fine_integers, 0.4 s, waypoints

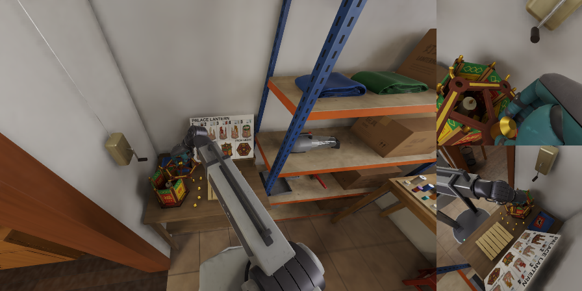R 546 329 265, 0 -1 -100, 17 98 -1, 14, tips 15 33 121, 24 63 123, 6 60 122, -8 28 64, -16 31 56. Base. Camera 36 166 880, 71 -5 -70, -7 -100 0
54556,32936,26472,2711,31268,-219,1351,1456,3342,12107,2383,6344,12273,633,6043,12163,-758,2845,6438,-1646,3100,5625,0,0,0

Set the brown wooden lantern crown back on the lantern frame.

51488,41548,25582,2846,31251,-92,22,1771,5096,11440,2188,5249,11979,625,5508,11942,-778,2863,6277,-1593,3097,5701,3,-9,0
